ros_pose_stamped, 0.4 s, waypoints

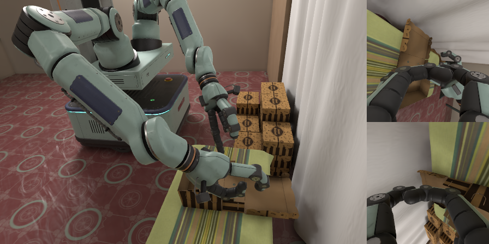R 610 -660 268, 72 24 -65, -70 19 -69, 44, tips 0 -36 165, 15 -25 119, -15 86 180. L 558 -530 331, 41 -66 -62, 25 -58 78, 48, tips 0 36 165, 15 25 119, -15 -94 177. Camera 589 -1109 723, -24 84 -49, 97 23 -9
right_pose: {position: {x: 0.6095, y: -0.6596, z: 0.2684}, orientation: {x: -0.615, y: 0.670, z: -0.168, w: 0.380}}
right_gripper: {position: 0.0441}
right_thumb: {thumb_x: 0.0000, thumb_y: -0.0362, thumb_z: 0.1653}
right_index: {index_x: 0.0152, index_y: -0.0253, index_z: 0.1189}
right_middle: {middle_x: -0.0152, middle_y: 0.0861, middle_z: 0.1797}
left_pose: {position: {x: 0.5584, y: -0.5297, z: 0.3312}, orientation: {x: 0.878, y: 0.205, z: 0.137, w: 0.411}}
left_gripper: {position: 0.0478}
left_thumb: {thumb_x: 0.0000, thumb_y: 0.0360, thumb_z: 0.1650}
left_index: {index_x: 0.0152, index_y: 0.0252, index_z: 0.1189}
left_middle: {middle_x: -0.0152, middle_y: -0.0939, middle_z: 0.1766}

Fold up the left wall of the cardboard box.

right_pose: {position: {x: 0.6094, y: -0.6593, z: 0.2643}, orientation: {x: -0.614, y: 0.667, z: -0.176, w: 0.384}}
right_gripper: {position: 0.0469}
right_index: {index_x: 0.0152, index_y: -0.0254, index_z: 0.1195}
right_middle: {middle_x: -0.0152, middle_y: 0.0901, middle_z: 0.1782}
left_pose: {position: {x: 0.5577, y: -0.5667, z: 0.3354}, orientation: {x: 0.875, y: 0.207, z: 0.137, w: 0.416}}
left_gripper: {position: 0.0462}
left_index: {index_x: 0.0152, index_y: 0.0252, index_z: 0.1187}
left_middle: {middle_x: -0.0152, middle_y: -0.0907, middle_z: 0.1780}
